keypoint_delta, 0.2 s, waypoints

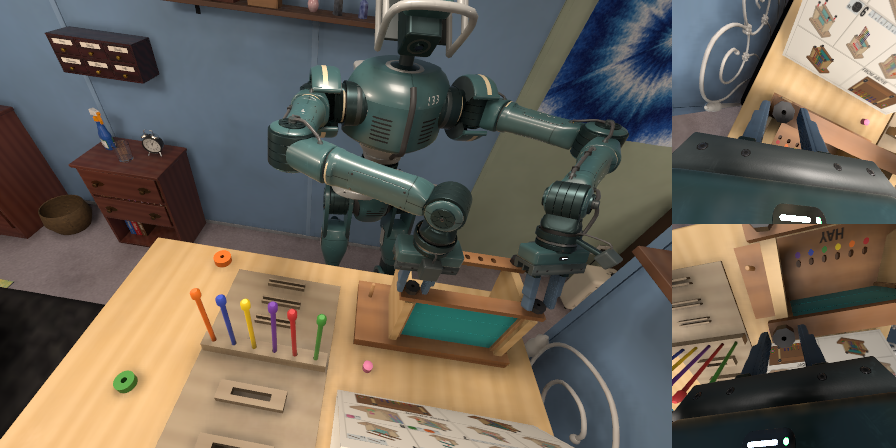R 199 496 357, 1 100 0, 100 -1 -6, 39. L 446 493 331, 5 91 -42, -99 -1 -13, 39. Base. Camera 719, 6 69 72, 100 -9 0

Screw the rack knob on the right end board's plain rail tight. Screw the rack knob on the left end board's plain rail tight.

R500500500 L501485499498499499498501504 B500500500
